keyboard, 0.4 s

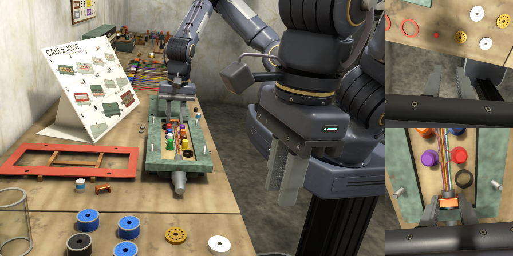R -23 361 936, 0 100 0, -99 0 -10, 30. L 133 210 336, 1 100 0, -24 0 97, 23. Base. Camera 427, 4 38 92, 100 -9 0

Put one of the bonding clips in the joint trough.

R> d1 f16 x11 L> d1
